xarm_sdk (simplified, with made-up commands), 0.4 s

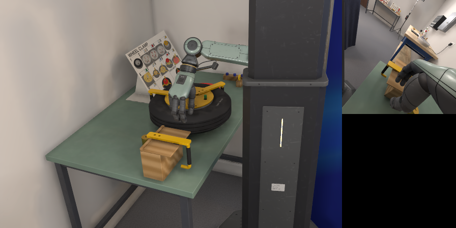R -17 352 921, 2 -1 -100, -93 36 -2, 45, tips 20 24 149, 31 88 150, 8 88 150, -13 49 79. Base. Camera -1329 93 1647, 86 21 -47, 19 -98 -8
arm.set_servo_cartesian([-16.9, 351.8, 921.1, -178.9, -0.1, -111.3])
arm.set_gripper_position(333)
arm.move_thumb(19.7, 23.9, 149.0)
arm.move_index(30.7, 88.1, 149.8)
arm.move_middle(8.4, 88.2, 149.6)
arm.move_ring(-13.4, 48.7, 79.4)
base.move(0.0, 0.0, 0.0)

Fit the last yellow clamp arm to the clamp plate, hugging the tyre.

arm.set_servo_cartesian([-106.1, 367.1, 915.1, -180.2, 0.1, -106.5])
arm.set_gripper_position(332)
arm.move_thumb(19.5, 24.1, 148.9)
arm.move_index(30.7, 88.3, 149.8)
arm.move_middle(8.5, 88.6, 149.6)
arm.move_ring(-13.4, 49.0, 78.8)
base.move(0.1, 0.0, 0.0)
